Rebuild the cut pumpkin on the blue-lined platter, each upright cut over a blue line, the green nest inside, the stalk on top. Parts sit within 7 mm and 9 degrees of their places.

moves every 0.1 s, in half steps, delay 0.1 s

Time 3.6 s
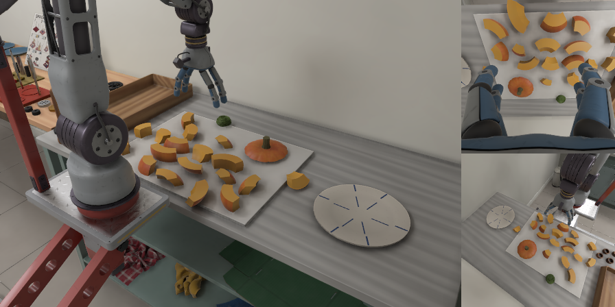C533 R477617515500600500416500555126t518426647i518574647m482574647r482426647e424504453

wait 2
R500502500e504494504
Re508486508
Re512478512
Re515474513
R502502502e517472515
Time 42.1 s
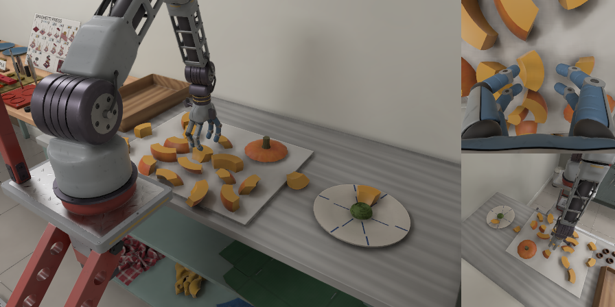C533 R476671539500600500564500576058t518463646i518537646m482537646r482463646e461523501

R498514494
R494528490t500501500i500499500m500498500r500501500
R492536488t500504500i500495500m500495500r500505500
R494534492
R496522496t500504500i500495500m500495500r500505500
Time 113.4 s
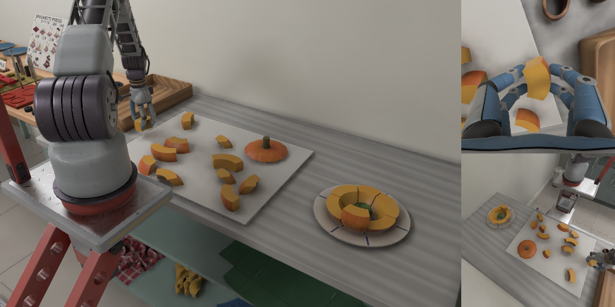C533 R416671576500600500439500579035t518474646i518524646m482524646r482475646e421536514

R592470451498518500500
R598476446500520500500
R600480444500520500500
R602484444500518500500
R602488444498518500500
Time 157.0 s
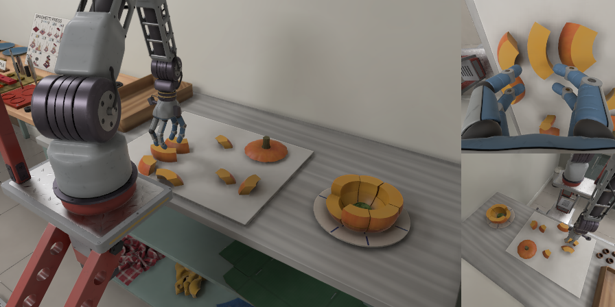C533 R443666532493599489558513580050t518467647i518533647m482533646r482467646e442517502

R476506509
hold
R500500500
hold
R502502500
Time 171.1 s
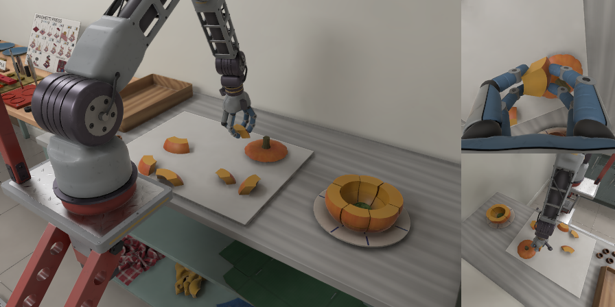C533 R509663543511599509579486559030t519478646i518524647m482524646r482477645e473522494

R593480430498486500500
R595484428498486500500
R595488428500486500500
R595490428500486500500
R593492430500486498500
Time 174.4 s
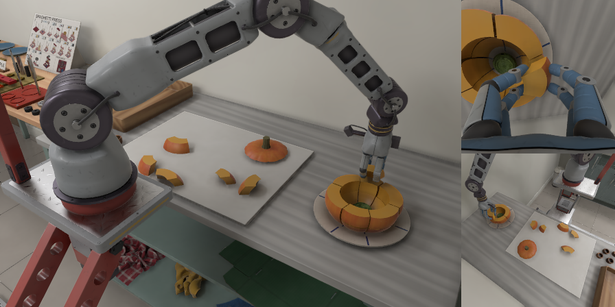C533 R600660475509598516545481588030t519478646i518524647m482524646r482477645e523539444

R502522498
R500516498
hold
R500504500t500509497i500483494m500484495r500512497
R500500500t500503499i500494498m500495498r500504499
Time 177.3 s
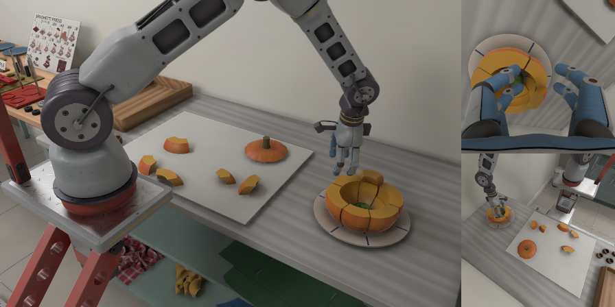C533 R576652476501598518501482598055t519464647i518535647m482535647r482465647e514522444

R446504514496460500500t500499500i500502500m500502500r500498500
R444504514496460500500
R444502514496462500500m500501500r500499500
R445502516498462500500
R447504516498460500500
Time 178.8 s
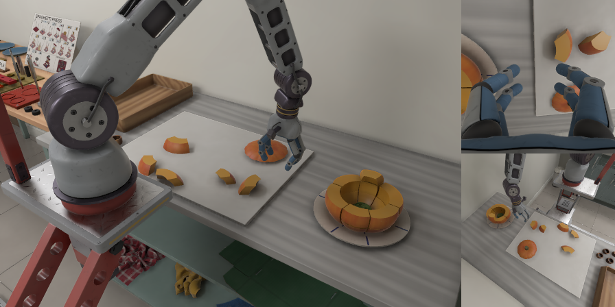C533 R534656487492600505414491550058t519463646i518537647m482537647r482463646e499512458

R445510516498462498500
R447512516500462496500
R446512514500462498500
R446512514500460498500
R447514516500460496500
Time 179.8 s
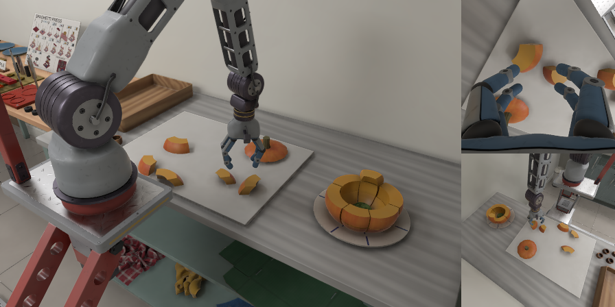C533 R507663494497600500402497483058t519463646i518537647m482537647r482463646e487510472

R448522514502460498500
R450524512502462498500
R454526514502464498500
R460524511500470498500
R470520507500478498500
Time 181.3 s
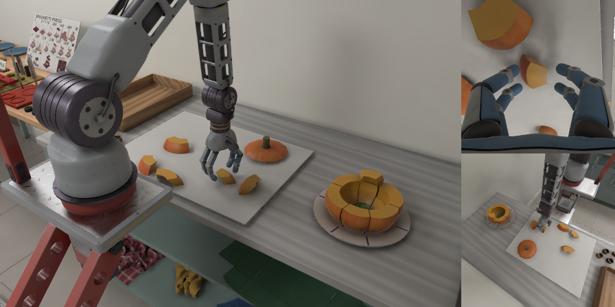C533 R492676500500600500417500444058t519463646i518537647m482537647r482463646e482519486

R512528508
R506516504t500505500i500495500m500495500r500505500
Rt500505500i500495500m500495500r500505500
R500500500t500505500i500495500m500495500r500505500
Rt500505500i500495500m500495500r500505500
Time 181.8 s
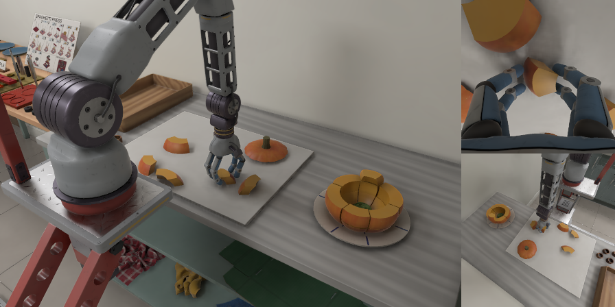C533 R494680501500600500417500444044t519471647i518530647m482530647r482470647e485524488

Rt500505500i500495500m500495500r500505500
Rt499500500i500499500m500495500r500505500
Rt500503499i500495499m500496499r500504499
Rt500508498i500487497m500488497r500511497
Rt500514496i500480494m500481494r500518494
Rt500515495i500480493m500480493r500520493
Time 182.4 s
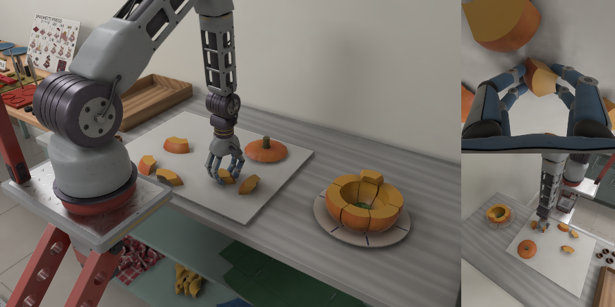C533 R494681501500600500417500444037t519474647i518527647m482527647r482474647e484524488

R500498500
R500484500i500483495m500483495
R502468500
R506456498500502500500
R512452494498508500500
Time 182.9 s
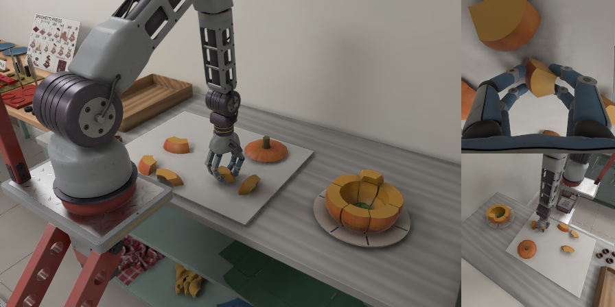C533 R495677501500600501417500444034t519475646i518524646m482524645r482475646e483521487

R521452485500520500500
R531454479500530500500
R537460475500538500500
R539466475500540500500
R541472474500540500500
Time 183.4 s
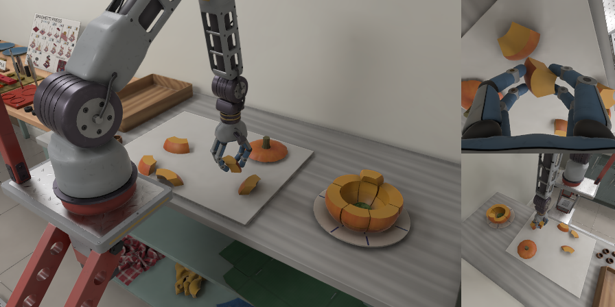C533 R501666497500600500408500461034t519475646i518524646m482524645r482475646e483512478

R543478472500540500500
R545480472500540500500
R545482470498540500500
R545482470498540500500
R545484470500540498500
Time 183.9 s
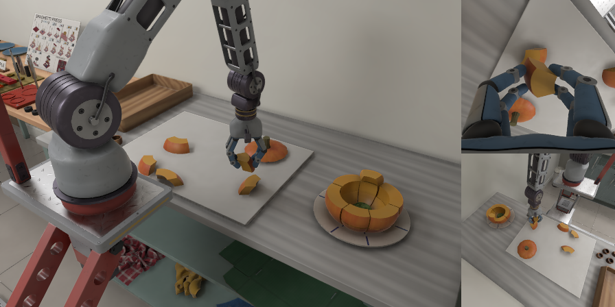C533 R512660490500600500400500496034t519475646i518524646m482524645r482475646e487508469

R547486470500540498500
R545488470500540500500
R545488470500540500500
R547488470500540498500
R547492470498540498500
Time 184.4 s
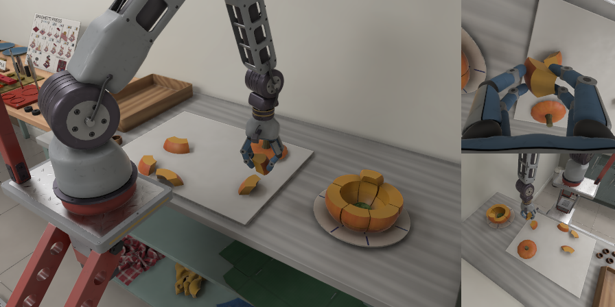C533 R523656483500600500405500531034t519475646i518524646m482524645r482475646e492507461

R547492470498540500500
R547492470500538500500
R547492468500540500500
R547494470500540498500
R547496470500540498500
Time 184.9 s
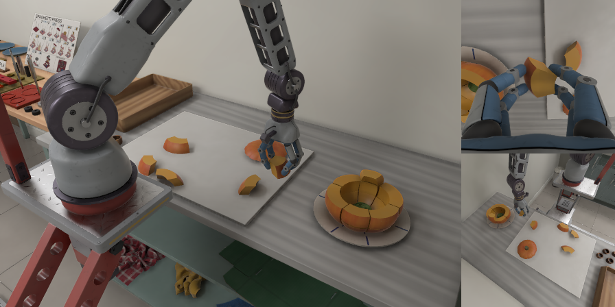C533 R536654475501600500422501562034t519475646i518524646m482524645r482475646e497507454

R547494470500540498500
R547496470500540500500
R547496470500540500500
R547498468498540500500
R547496468498538500500
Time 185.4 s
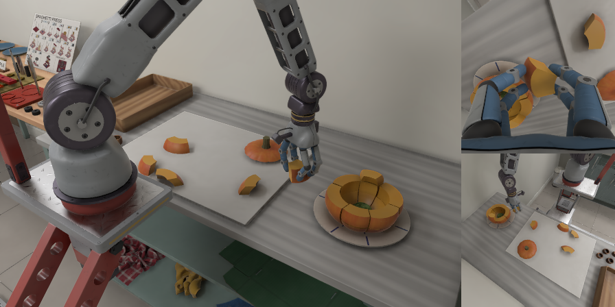C533 R548653467501600499449501586034t519475646i518524646m482524645r482475646e502509448

R549498470500540500500
R547498470500540498500
R547500470500540498500
R547498470500540500500
R549500468500540500500
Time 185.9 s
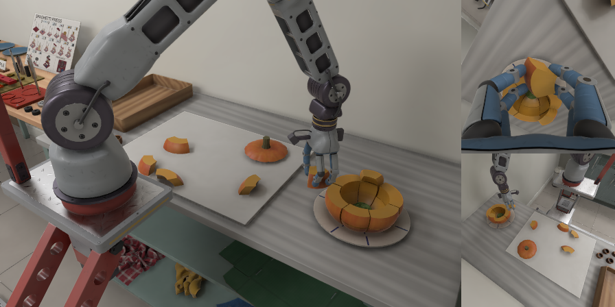C533 R560653460501600499482502598034t519475646i518524646m482524645r482475646e507513443

R547500468498540500500
R547500470498540500500
R547502470500540498500t500515495i500484496m500485496r500520493
R547504470500540498500
R547504470500540500500
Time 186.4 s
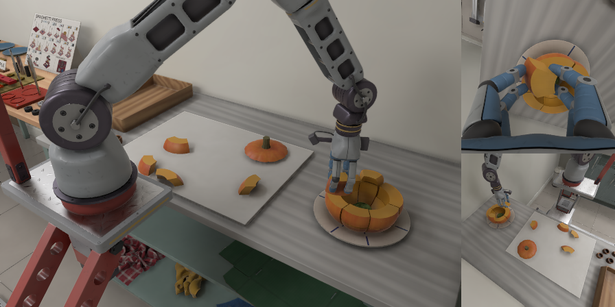C533 R572653452500600498518502598034t519475646i518524646m482524646r482475646e512518438

R545504470500538500500
R541504474500530500500
R531504479500522498500
R518504489
R506500496500504500500
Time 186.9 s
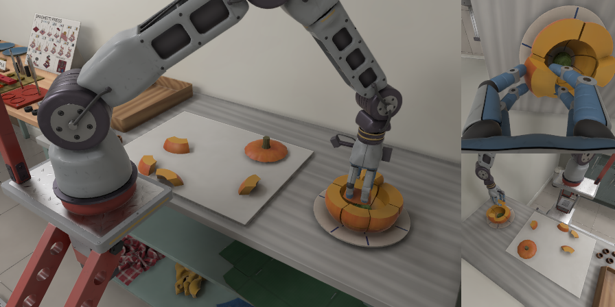C533 R583654445500600498546502589034t519475646i518525646m482524646r482475646e517524434

hold
hold
R500506500494500502500
R500516502490500504500
R498526504492498504500
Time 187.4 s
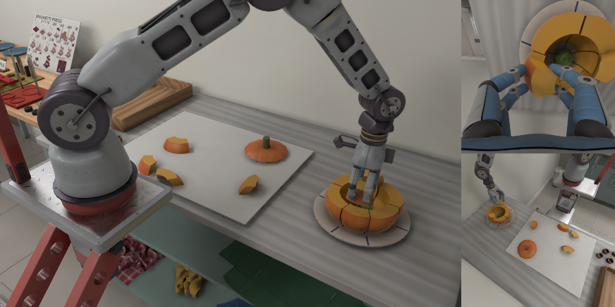C533 R584654444499600497548503588034t519475646i518525646m482524646r482475646e518525434

R498532502496498504500
R500534500
R502532500
R500524500
R500518500
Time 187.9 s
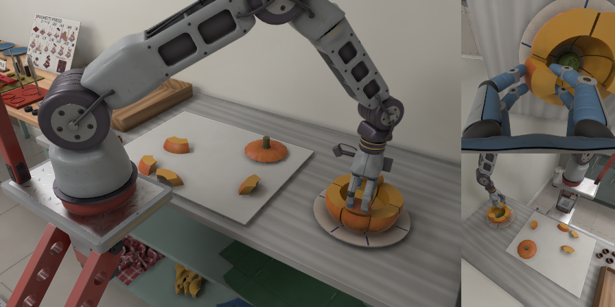C533 R583662445496600493547508588034t519475646i518525646m482524646r482475646e521531436

R500508500
Rt500511497i500487497m500488497r500515495
Rt500504499i500496499m500496499r500505499
Rt500499500i500501500m500501500r500499500
hold
Rt500499500r500499500
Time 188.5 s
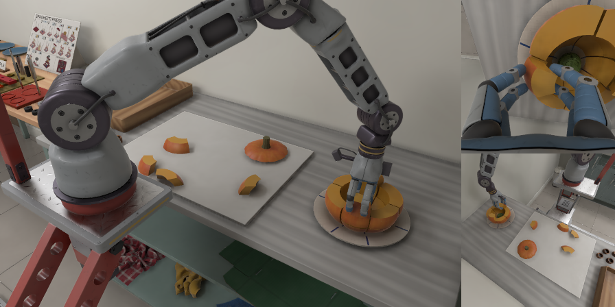C533 R584665445496600493547508588038t519473646i518527646m482526646r482473646e522533436

Ri500501500m500501500
Rt500497500i500503500m500503500r500497500
Rt500493500i500507500m500507500r500493500
hold
Rr500496500
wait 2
R502486506
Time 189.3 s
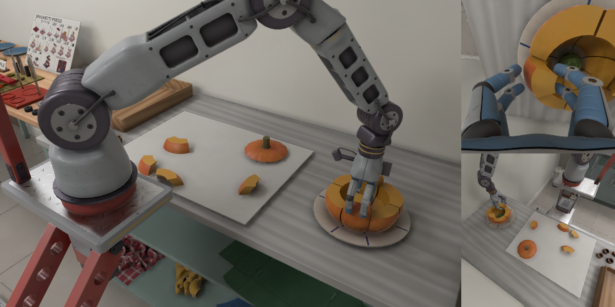C533 R584665445496600493547508588052t519466646i518533646m482533646r482467646e522533436

R507472514
R511458520
R509456522m500501500r500499500
R489466522500502500500
R467480527t499498500i500502500m500502500r500498500
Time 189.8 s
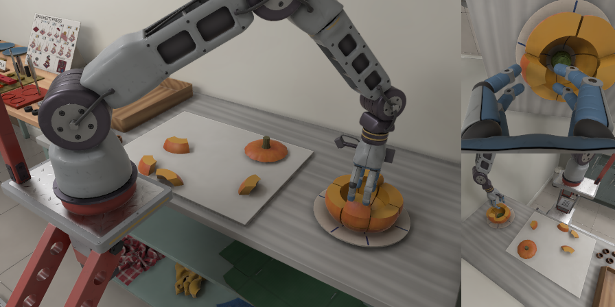C533 R585656449496600493547508588052t519466646i518534646m482534646r482466646e520530437

R437488534502504500500r500498500
R416490543502506500500i500502500
R402492548502508500500t500498500i500503500m500503500r500497500
R400496550500510500500
R400498550500510500500
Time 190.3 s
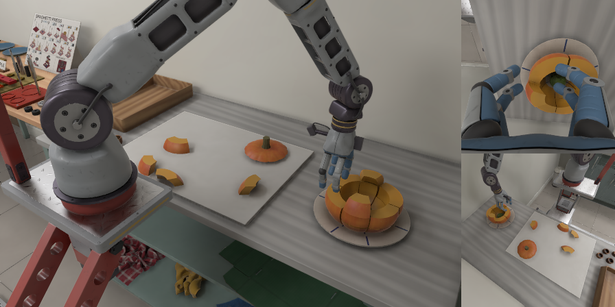C533 R566654459497600494551507586057t518464646i518536646m482536646r482464646e512519443

R400500550502508500500
R398502550502508500500
R398502550502510500500
R398502550502510500500
R400504548502508500500
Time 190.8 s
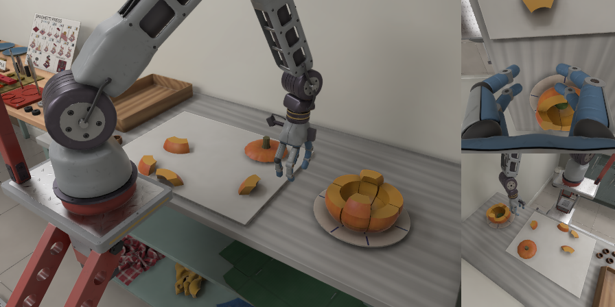C533 R540654471497600496558505581059t518463646i518537646m482537646r482463646e500510452

R398506548500508500500
R398506550502508500500
R398506550502508500500
R400508548502508500500
R398508548502510500500
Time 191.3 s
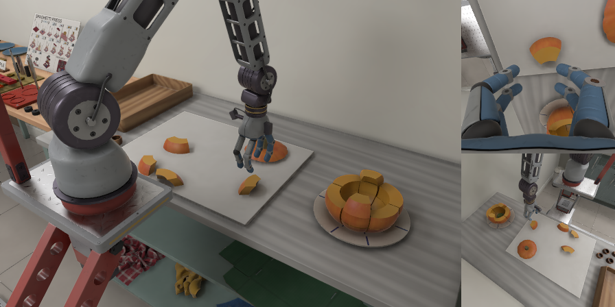C533 R514655484498600497564504577059t518463646i518537646m482537646r482463646e488505462

R398510548502510500500
R398512550500508500500
R400512548500508500500
R400512548502510500500
R400514548502510500500
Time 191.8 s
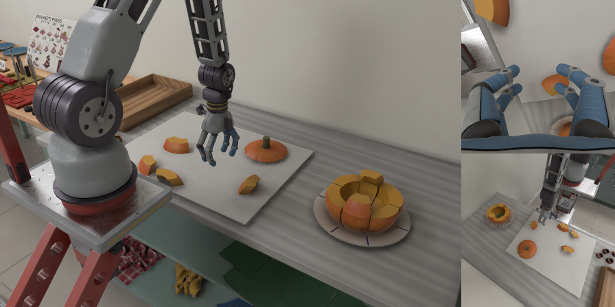C533 R488658496499600497570503571059t518463646i518537646m482537646r482463646e474504475

R398516550502508500500
R398518548502508500500
R400518548502508500500
R400520548502508500500
R402522550502508500500
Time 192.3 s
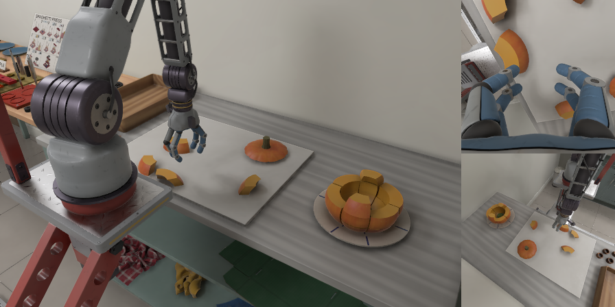C533 R461662508499600499575501566059t518463646i518537646m482537646r482463646e457506488

R402526548502510500500
R406530544502510500500
R413530541502508500500
R437526530
R459518522500502500500
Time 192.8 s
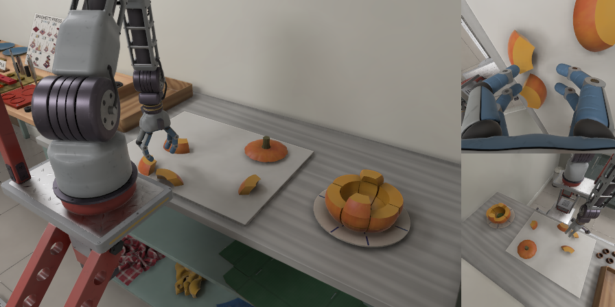C533 R438669519500600500580500560059t518463646i518537646m482537646r482463646e437513499

R480510509
hold
R500500500
hold
R500502500
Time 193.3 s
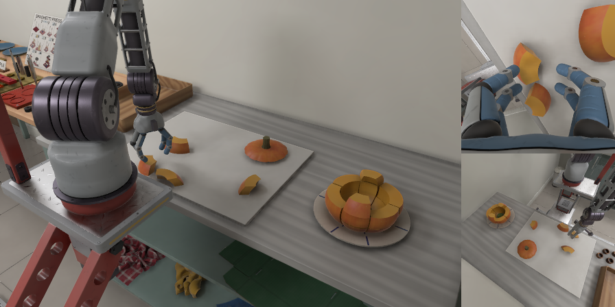C533 R434671521500600500581500559059t518463646i518537646m482537646r482463646e433515501

R494512496
R488522492
R479532487
R477536485t500502500i500498500m500499500r500502500
R477534485t500505500i500495500m500495500r500505500
